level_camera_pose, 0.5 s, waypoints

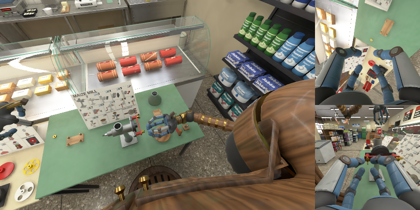R -46 710 300, -94 0 -34, -24 71 66, 30, tips 0 -24 179, 25 0 179, 0 26 179, -25 0 180. L -665 515 254, -32 91 27, 94 34 -3, 56, tips 0 38 179, 38 0 179, 0 -38 179, -38 0 179. Base. Camera 900, 0 82 57, 100 0 0
R488678325406500466476571566030t500500500i500500500m500500500r500500500 L334629314468591527594534497056t500500500i500500500m500500500r500500500 B500500500

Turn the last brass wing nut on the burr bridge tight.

R482678323406500466475569568000t500520489i471500485m500472485r529500484
